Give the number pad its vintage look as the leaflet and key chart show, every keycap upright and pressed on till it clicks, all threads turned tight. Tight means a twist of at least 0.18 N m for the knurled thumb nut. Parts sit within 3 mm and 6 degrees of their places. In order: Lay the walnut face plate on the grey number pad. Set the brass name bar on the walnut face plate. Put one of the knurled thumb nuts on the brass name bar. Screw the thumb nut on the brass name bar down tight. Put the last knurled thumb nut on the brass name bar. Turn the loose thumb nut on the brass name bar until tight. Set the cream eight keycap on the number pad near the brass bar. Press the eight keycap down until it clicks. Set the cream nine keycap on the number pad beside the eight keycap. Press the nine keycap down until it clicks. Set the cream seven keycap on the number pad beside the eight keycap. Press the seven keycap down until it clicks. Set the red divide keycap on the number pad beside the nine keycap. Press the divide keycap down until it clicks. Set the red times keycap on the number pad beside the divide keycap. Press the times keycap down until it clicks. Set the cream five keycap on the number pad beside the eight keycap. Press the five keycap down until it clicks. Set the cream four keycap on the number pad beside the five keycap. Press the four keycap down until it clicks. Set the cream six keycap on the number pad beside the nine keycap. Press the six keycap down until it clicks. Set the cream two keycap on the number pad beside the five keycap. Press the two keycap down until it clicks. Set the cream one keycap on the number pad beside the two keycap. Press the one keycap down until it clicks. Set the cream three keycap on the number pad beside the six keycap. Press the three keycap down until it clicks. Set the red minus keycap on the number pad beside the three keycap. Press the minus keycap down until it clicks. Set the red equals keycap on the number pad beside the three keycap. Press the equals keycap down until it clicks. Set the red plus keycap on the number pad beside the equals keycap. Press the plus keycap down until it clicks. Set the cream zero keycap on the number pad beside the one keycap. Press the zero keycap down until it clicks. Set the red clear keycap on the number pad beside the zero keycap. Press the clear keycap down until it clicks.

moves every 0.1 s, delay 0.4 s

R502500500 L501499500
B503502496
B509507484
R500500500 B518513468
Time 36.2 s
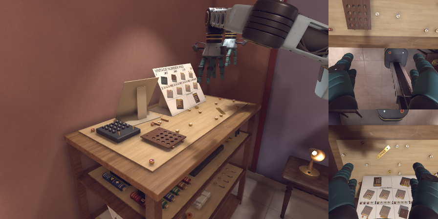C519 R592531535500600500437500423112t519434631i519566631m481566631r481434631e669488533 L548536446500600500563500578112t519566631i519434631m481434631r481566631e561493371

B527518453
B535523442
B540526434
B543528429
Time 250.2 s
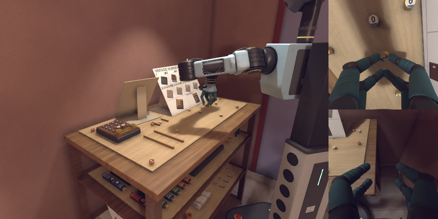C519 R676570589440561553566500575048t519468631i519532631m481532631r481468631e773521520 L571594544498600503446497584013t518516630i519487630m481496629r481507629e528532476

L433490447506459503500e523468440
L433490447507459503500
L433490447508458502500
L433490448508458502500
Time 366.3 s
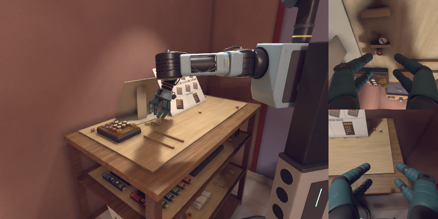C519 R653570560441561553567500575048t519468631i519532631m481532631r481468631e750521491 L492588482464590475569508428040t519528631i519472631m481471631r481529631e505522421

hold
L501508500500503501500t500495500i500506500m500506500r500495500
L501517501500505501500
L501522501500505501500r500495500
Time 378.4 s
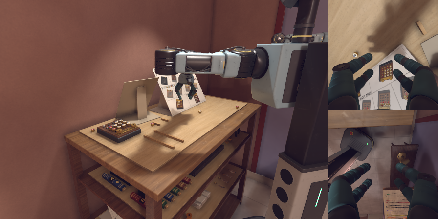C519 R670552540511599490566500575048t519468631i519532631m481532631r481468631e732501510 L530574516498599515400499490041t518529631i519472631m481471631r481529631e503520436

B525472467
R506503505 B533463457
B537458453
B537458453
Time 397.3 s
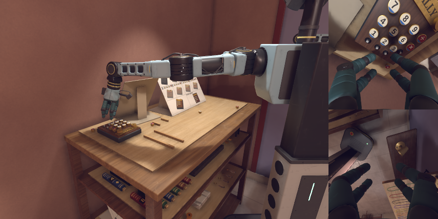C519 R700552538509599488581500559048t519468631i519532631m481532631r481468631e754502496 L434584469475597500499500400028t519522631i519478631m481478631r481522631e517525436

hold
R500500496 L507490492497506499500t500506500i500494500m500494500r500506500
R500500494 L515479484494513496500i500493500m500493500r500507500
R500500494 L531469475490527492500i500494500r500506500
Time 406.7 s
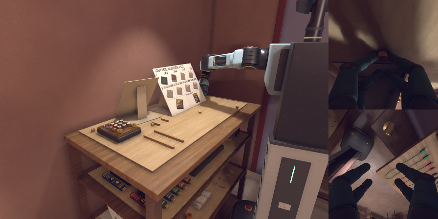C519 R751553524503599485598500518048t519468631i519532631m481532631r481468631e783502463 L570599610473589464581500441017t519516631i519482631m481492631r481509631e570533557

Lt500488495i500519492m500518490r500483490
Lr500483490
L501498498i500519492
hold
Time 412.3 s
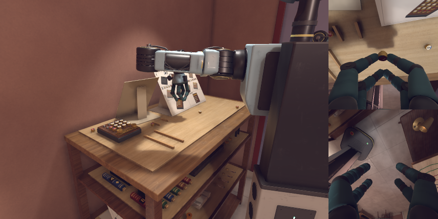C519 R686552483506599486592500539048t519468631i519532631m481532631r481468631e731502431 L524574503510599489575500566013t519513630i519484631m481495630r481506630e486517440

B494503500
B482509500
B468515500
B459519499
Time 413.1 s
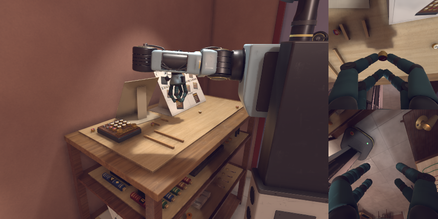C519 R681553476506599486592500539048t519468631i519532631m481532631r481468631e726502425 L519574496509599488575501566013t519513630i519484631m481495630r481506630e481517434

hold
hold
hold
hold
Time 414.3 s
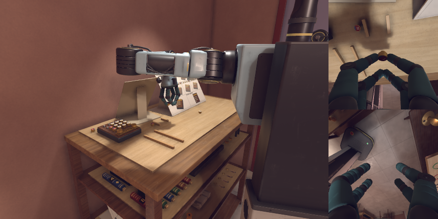C519 R672553464506599486592500539048t519468631i519532631m481532631r481468631e716502412 L510574484510599489575500566013t519513630i519484631m481495630r481506630e471517422

L493504490499502501500
L484509480498504502500
L470516466497506503500
L459519456496509504500
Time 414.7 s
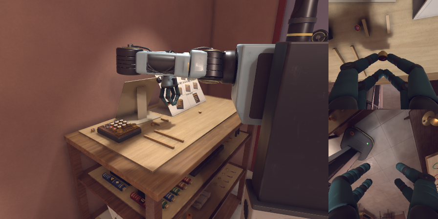C519 R672552464506599486592500539048t519468631i519532631m481532631r481468631e716502412 L510574484510599489575500566013t519513630i519484631m481495630r481506630e471517421

L448519450494511504500
L441516448493513503500e506486455
L436510450492514502500
L432505453492515501500
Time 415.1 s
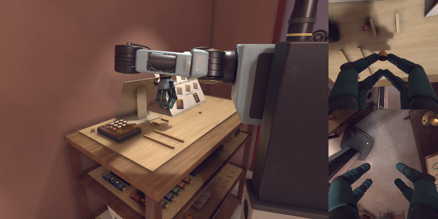C519 R672553464506599486592500539048t519468631i519532631m481532631r481468631e716502412 L504577478507599486578503563013t519513630i519484631m481495630r481506630e471515416

L429501456491517499500
L426499460491518498500
L423498468490520496500e501497499
L421498477489521494500e496504513
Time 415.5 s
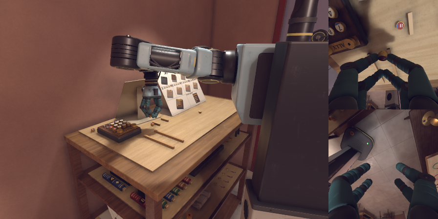C519 R672552464506599486592500539048t519468631i519532631m481532631r481468631e716501412 L484583462502598479586509550013t519513630i519484631m481495630r481506630e472510401

L424501494488522492500
L431505508488522491500
L448509517490518491500
L466510519493514493500
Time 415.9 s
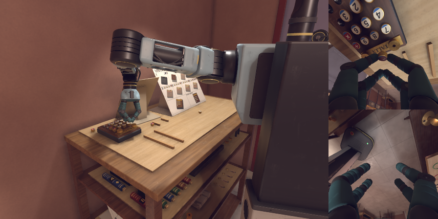C519 R672553464506599486592500539048t519468631i519532631m481532631r481468631e716501412 L460583449500595469595510531013t519513630i519484631m481495630r481506630e475507395

L483507514
L493503507
hold
hold
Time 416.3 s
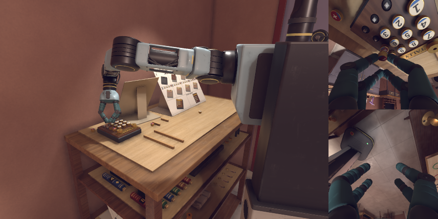C519 R672552464506599486592500539048t519468631i519532631m481532631r481468631e716502412 L440584450501591458599503510013t519513630i519484630m481495630r481506630e472511408

hold
Lt500491497
hold
hold
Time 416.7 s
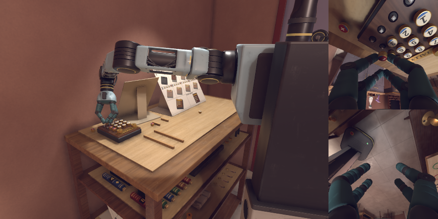C519 R672552464506599486592500539048t519468631i519532631m481532631r481468631e716502412 L435586454502589455600500503013t519513630i519484630m481495630r481506630e471514415

L501499500
hold
hold
hold
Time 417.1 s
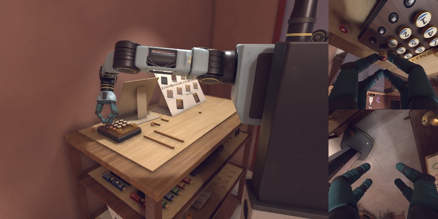C519 R672553464506599486592500539048t519468631i519532631m481532631r481468631e716502412 L435586454501589455600500503013t519514630i519485630m481495630r481506630e471514415

L500501499500499500500
L500503498500498500500
L500506498
L500508498
L500509499
L501508499
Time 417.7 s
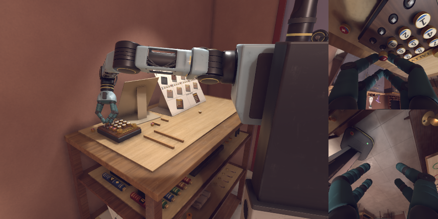C519 R672553464506599486592500539048t519468631i519532631m481532631r481468631e716502412 L435586454501589455600500503013t519514631i519485630m481495630r481506630e471514415

L501505499
L501503499
hold
hold
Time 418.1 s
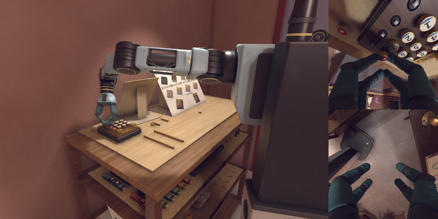C519 R672552464506599486592500539048t519468631i519532631m481532631r481468631e716502412 L435589454502589455600500505013t519514631i519485630m481495630r481506630e471515417

L500498499
L500495499
L500495498499503500500t500489496
L500496497500506500500
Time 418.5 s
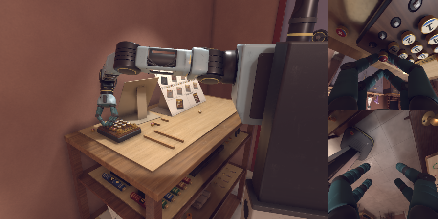C519 R672553464506599486592500539048t519468631i519532631m481532631r481468631e716502412 L435590454502589455600500505013t518514630i519485630m481495630r481506630e471515417

L501499497500506500500
L501501498
L501502498
L501503499
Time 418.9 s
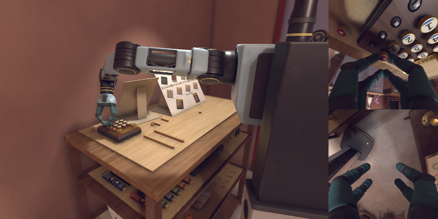C519 R672553464506599486592500539048t519468631i519532631m481532631r481468631e716502412 L435589454502589455600500504013t518514631i519485630m481495630r481506630e471515417

L501503499
L501504499
hold
hold
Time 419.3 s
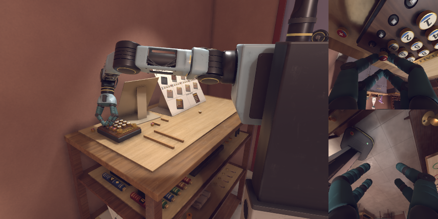C519 R672553464506599486592500539048t519468631i519532631m481532631r481468631e716502412 L435589454500589455600500499013t518514631i519485630m481495630r481506630e471514416

hold
hold
hold
Lt500494498i500509497m500509496r500491496
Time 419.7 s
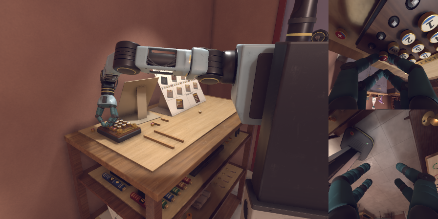C519 R672552464506599486592500539048t519468631i519532631m481532631r481468631e716502412 L435590454500589455600500499013t518514631i519485630m481495630r481506630e471515416

L501498499t501500500i500499500m500501500r500501500
Lt500502500i500498500m500498500r500502500
Lt500504500i500496500m500496500r500504500
L500496498t500509500i500492500m500486500r500512500
L500493498t500510500i500491500m500485500r500512500
L499488498t500510500i500496500r500511500
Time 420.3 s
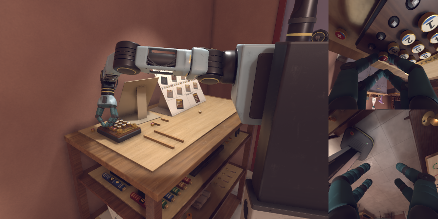C519 R672553464506599486592500539048t519468631i519532631m481532631r481468631e716502412 L435590454500589455600500499015t519515631i519484630m481495631r481507630e471515416

L498486498t499509500i500501500r500506500
L493487499
L487491500t500498500
L485496501t500494500
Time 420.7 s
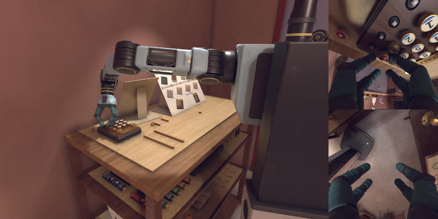C519 R671553464506599486592500539048t519468631i519532631m481532631r481468631e716502412 L434590454500589455600500499027t519520630i519477631m481485631r481516631e471514416

L487500500
L492502500
L497504498
L499512496
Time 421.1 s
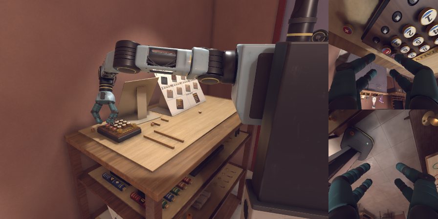C519 R672552464506599486592500539048t519468631i519532631m481532631r481468631e716502412 L432586454500589455600500499035t518528630i519478631m481478631r481521631e471514416

L500520494
L500519495
L499515497t501501502
L497498500e500502496
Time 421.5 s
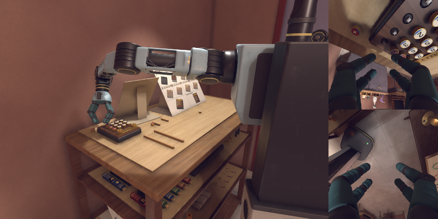C519 R671553464506599486592500539048t519468631i519532631m481532631r481468631e716502412 L429586454500589455600500499028t518523630i519478631m481478631r481522631e471515419

L495483502t501506504
L496480502t502507504
Lt501503501
L503489499t500499500
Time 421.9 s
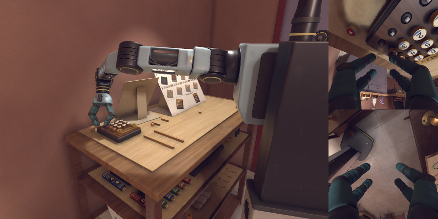C519 R673553464506599486592500539048t519468631i519532631m481532631r481468631e716501412 L430588453500590456600499499023t517517628i519478631m481478631r481522631e471516419

hold
hold
hold
hold
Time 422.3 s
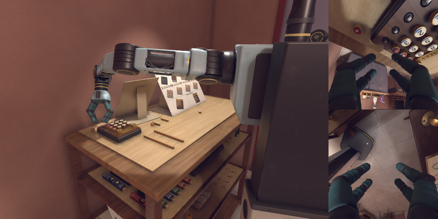C519 R671552464507599486592499539048t519468631i519532631m481532631r481468631e716502412 L428584454500589455600499499030t519524632i519478631m481478631r481522631e471515417

hold
L501499498
L501499498
hold
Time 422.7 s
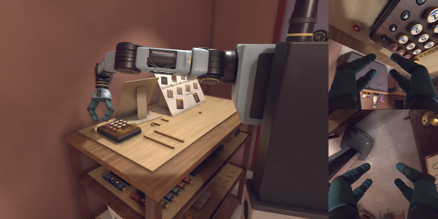C519 R672553464506599486592500539048t519468631i519532631m481532631r481468631e716502412 L429583454499589455600500499028t519522632i519478631m481478631r481522631e471515418

L500500499
hold
hold
hold
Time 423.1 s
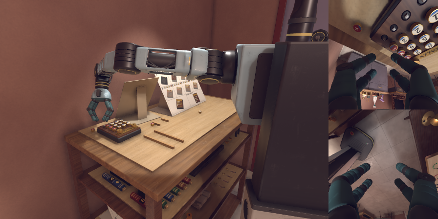C519 R672552464506599486592500539048t519468631i519532631m481532631r481468631e716502412 L429583454499589455600500499028t519522632i519478631m481478631r481522631e471515417

L509498494503491503500t500497499i500502500m500503500r500498500
L517496490506482507500t500493498i500508498m500509498r500492498
L531497487510468512500t500497499i500502500m500503500r500497500
L543496488512456514500t500501500m500499500r500500501e506484452
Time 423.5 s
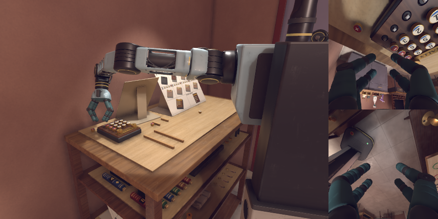C519 R672552464506599486592500539048t519468631i519532631m481532631r481468631e716502412 L429583454500589455600500499028t519522632i519478631m481478631r481522631e471515418

L554490495514447515500r500503501e508488451
L560482506515442513500i500498501
L562477518515439511500
L560476527515438508500
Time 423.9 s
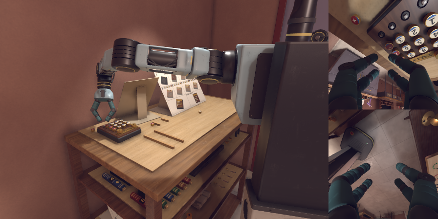C519 R671552464506599486592500539048t519468631i519532631m481532631r481468631e716502412 L434583452501592461597508521019t519517630i519482630m481483630r481517630e471512411

L557482533514437504500
L552490535513437501500e503500490
L547501536513436498500e501503496
L543510536512436495500e499506499
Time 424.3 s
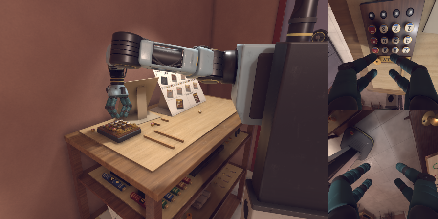C519 R672552464506599486592500539048t519468631i519532631m481532631r481468631e716502412 L453578455505598480563513576024t519520631i519480631m481480631r481520631e474508396

L539519536512437492500e498505502
L537524535511438489500e497505505
L534529533511441487500e497504508
L530530530509445485500e496505510
